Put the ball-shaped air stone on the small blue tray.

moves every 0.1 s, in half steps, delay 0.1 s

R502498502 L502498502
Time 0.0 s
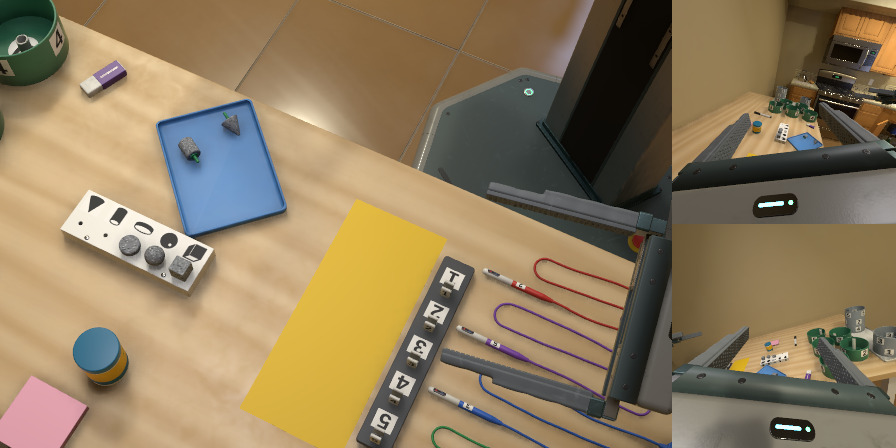C563 R455658467457508410420542542128e522722560 L530661321406507532528465590128e649712332

Le513488494
Le537470483
Le556452473
Le563442470
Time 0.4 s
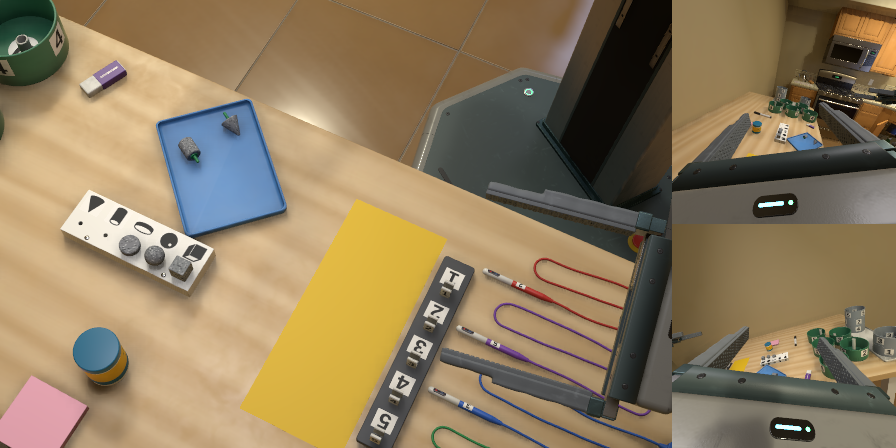C563 R455658467457508410420542542128e522722560 L530661321406507532528465590128e654708330

Le561436470
Le556436473
L502498500e541448479
hold
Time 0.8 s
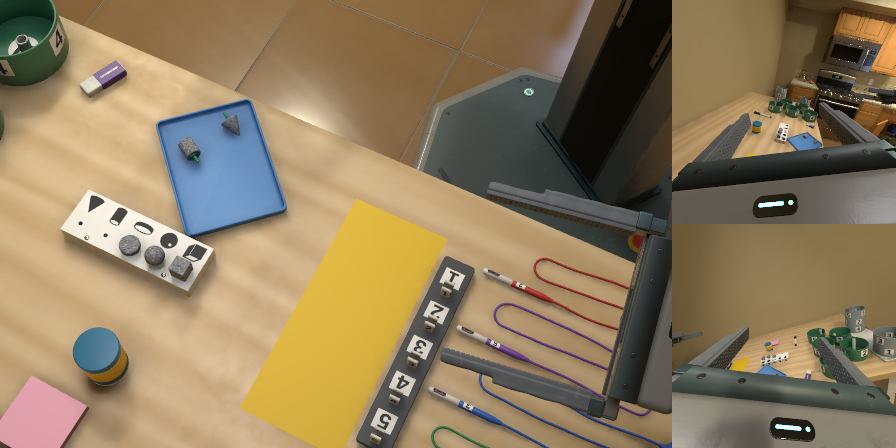C563 R455658467457508410420542542128e522721560 L530661321406507532528465590128e664698325

hold
hold
hold
L489504509498500498500
L476510515494502497500
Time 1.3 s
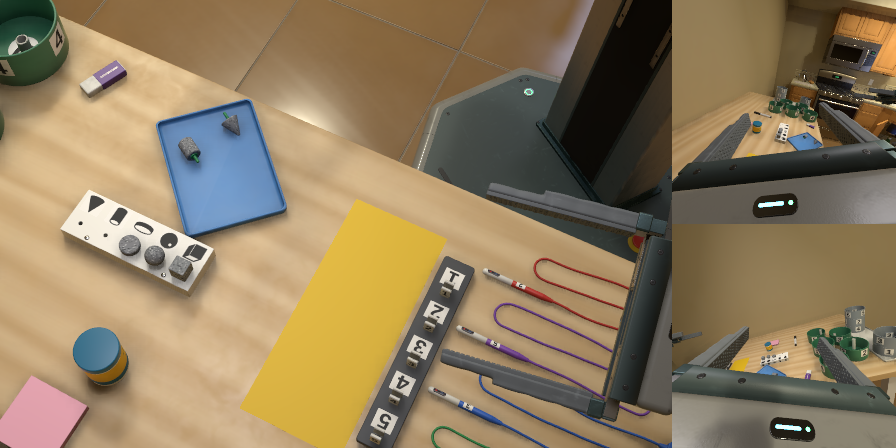C563 R455658467457508410420542542128e522721560 L530661321406507532528465590128e664696325

L454520524491504495500
L439530530487506490500
L420542537486508488500
L407552544482508485500
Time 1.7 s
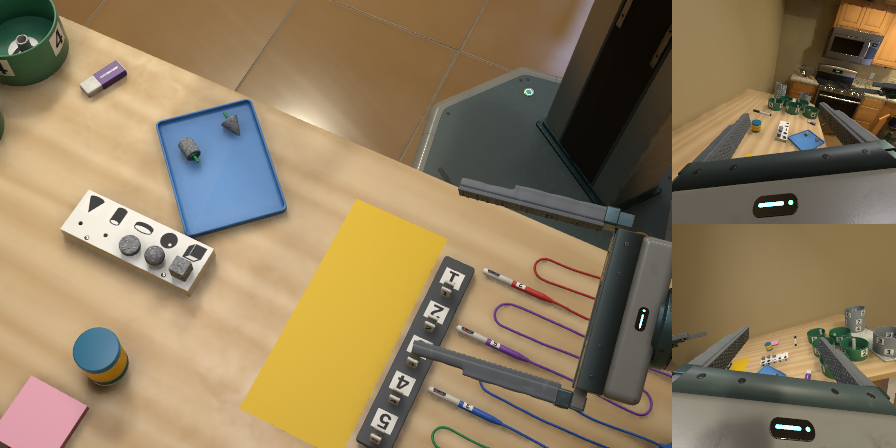C563 R455658467457508410420542542128e522721560 L522665325407513534529469591128e658692319

L398558548480508485500
L398560548480508483500
L398564548480508483500
L398566548480510483483e375522497
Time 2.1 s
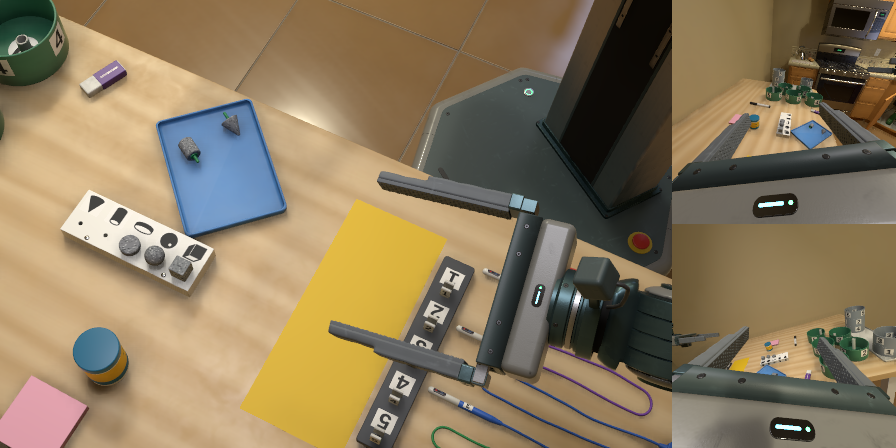C563 R455658467457508410420542542128e522721560 L505676332410525537531476592128e641691314

L398570548478510483500
L398572548478510483468
L401572547478508483500
L403574545478508483483
